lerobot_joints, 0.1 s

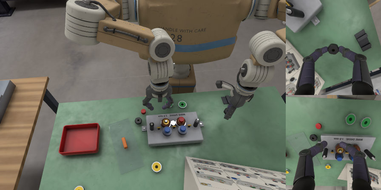R joints 117 12 -109 115 -68 17 97, 327 -125 95, 0 -1 -100, -8 100 -1, 33, tips 0 -25 146, 0 25 147. L joints 115 18 -109 114 -70 15 157, 341 153 88, 0 0 -100, -88 48 0, 25, tips 0 21 146, 0 -21 147. Torso joints 483. Base. Camera 702 -147 731, -56 -5 -82, -3 100 -5
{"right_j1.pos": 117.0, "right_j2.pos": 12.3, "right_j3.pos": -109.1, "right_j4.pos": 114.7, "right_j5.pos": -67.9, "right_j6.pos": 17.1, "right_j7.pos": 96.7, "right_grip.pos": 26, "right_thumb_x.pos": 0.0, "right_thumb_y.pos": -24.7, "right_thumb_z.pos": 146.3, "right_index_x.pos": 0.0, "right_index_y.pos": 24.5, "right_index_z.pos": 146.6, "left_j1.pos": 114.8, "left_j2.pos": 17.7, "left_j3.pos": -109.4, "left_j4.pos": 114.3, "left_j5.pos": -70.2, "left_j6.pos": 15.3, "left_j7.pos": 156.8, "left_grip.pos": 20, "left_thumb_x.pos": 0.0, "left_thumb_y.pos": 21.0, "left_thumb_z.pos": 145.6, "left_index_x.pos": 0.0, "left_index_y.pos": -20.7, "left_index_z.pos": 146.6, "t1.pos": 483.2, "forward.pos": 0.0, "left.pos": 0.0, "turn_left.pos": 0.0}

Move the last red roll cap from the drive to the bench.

{"right_j1.pos": 117.1, "right_j2.pos": 3.2, "right_j3.pos": -109.4, "right_j4.pos": 102.2, "right_j5.pos": -67.0, "right_j6.pos": 21.3, "right_j7.pos": 88.9, "right_grip.pos": 26, "right_thumb_x.pos": 0.0, "right_thumb_y.pos": -25.2, "right_thumb_z.pos": 146.2, "right_index_x.pos": 0.0, "right_index_y.pos": 24.3, "right_index_z.pos": 146.5, "left_j1.pos": 114.9, "left_j2.pos": 17.7, "left_j3.pos": -109.3, "left_j4.pos": 114.5, "left_j5.pos": -70.2, "left_j6.pos": 15.3, "left_j7.pos": 156.9, "left_grip.pos": 8, "left_thumb_x.pos": 0.0, "left_thumb_y.pos": 5.4, "left_thumb_z.pos": 140.1, "left_index_x.pos": 0.0, "left_index_y.pos": 3.8, "left_index_z.pos": 136.6, "t1.pos": 482.7, "forward.pos": 0.1, "left.pos": 0.0, "turn_left.pos": 0.0}
